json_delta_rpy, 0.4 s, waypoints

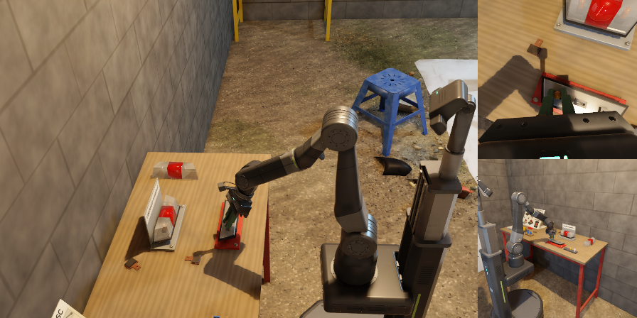R 509 -70 922, 44 19 -88, 39 -92 0, 14. Base. Camera 310 1115 2165, 9 -78 -62, -100 -8 -6

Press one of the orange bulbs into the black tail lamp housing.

{"arm": {"position": {"x": 0.0, "y": 0.0, "z": -10.0}, "grip": 0.08}, "base": {"forward": 0.2, "left": 0.4, "turn_left": 0.0}}
